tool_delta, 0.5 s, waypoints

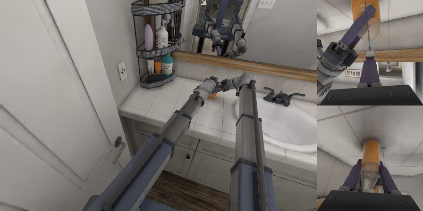R 371 634 791, -57 71 42, -60 0 -80, 44. L 374 527 781, 55 26 79, -82 0 57, 0. Camera 1589, 0 70 71, 100 0 0

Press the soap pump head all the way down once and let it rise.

R500500500500500500495 L508500502500502500501
